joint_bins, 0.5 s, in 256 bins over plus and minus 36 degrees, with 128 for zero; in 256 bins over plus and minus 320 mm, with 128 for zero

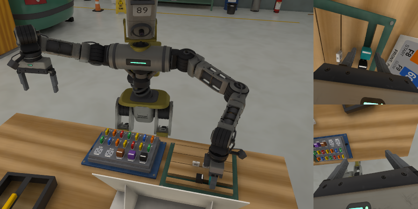R joints 128 62 -100 97 -69 111 -143, 400 -330 314, 0 0 -100, 0 -100 0, 110. L joints 73 51 -77 73 80 -87 104, 521 356 37, 0 0 -100, 99 -12 0, 55. Torso joints 426. Base. Camera 1177 208 790, -83 -9 -55, -12 99 1

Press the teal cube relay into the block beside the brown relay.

128 128 128 128 128 128 128 255 129 128 129 128 128 126 128 39 128 128 128 128
